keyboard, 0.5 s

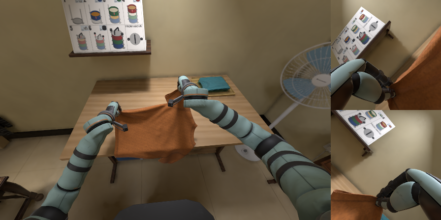R 72 359 478, -5 82 56, -7 -57 82, 0, tips 14 33 105, 18 41 105, 4 40 106. L -227 461 417, -5 87 49, 7 50 -87, 0, tips 12 -32 105, 19 -43 106, 2 -42 106. Base. Head -5 42. Camera 1414, 1 73 68, 100 -1 0

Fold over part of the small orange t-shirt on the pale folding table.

R> r2 s4 L> r2 s3 B 49 0 -0.1
